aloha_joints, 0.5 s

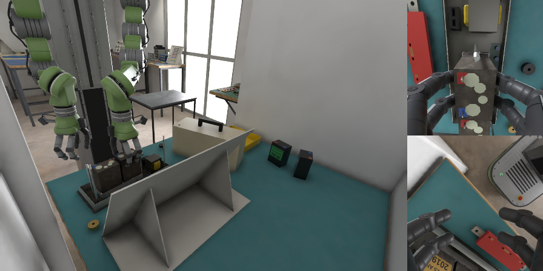R joints 4 -28 24 105 136 126 -7, 331 -219 91, -1 0 -100, -75 66 0, 60, tips 18 -37 138, 18 38 138, -18 38 139, -18 -38 139. L joints -37 20 23 46 145 109 5, 487 -105 97, 0 0 -100, 100 6 0, 40, tips 18 27 146, 18 -28 146, -18 -28 146, -18 28 146. Torso joints 835. Base. Camera 1060 -357 494, -59 67 -45, 72 69 7
[-0.640, 0.353, 0.405, 0.811, 2.529, 1.910, 0.081, 0.31, 0.018, 0.027, 0.146, 0.018, -0.028, 0.146, -0.018, -0.028, 0.146, -0.018, 0.028, 0.146, 0.078, -0.494, 0.419, 1.830, 2.367, 2.191, -0.129, 0.47, 0.018, -0.037, 0.138, 0.018, 0.038, 0.138, -0.018, 0.038, 0.139, -0.018, -0.038, 0.139, 0.835, 0.000, 0.000, 0.000]

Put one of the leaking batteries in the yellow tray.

[-0.637, 0.250, 0.728, 0.876, 2.266, 2.353, -0.182, 0.20, 0.019, -0.009, 0.128, 0.018, 0.022, 0.118, -0.018, 0.022, 0.118, -0.018, -0.021, 0.118, 0.078, -0.495, 0.418, 1.830, 2.369, 2.189, -0.127, 0.47, 0.018, -0.037, 0.138, 0.018, 0.038, 0.138, -0.018, 0.038, 0.139, -0.018, -0.038, 0.139, 0.836, 0.000, 0.000, 0.000]
